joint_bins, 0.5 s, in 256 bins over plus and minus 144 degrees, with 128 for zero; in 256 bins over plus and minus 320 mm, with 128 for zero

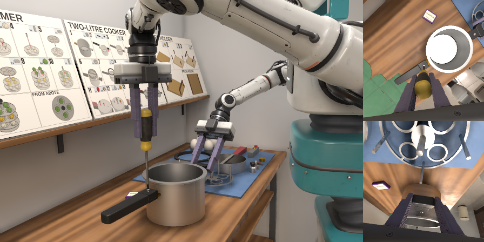R joints 84 78 -107 122 109 -34 -46, 395 -175 100, 22 67 -71, -95 31 0, 53. L joints 119 20 -109 86 -62 85 17, 480 80 262, 0 1 -100, -68 -73 -1, 29. Torso joints 375. Base. Camera 194 789 412, 26 -95 -16, -97 -26 -3

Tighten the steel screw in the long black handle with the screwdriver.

128 128 128 128 128 128 128 86 124 129 134 128 123 132 74 0 128 128 128 128
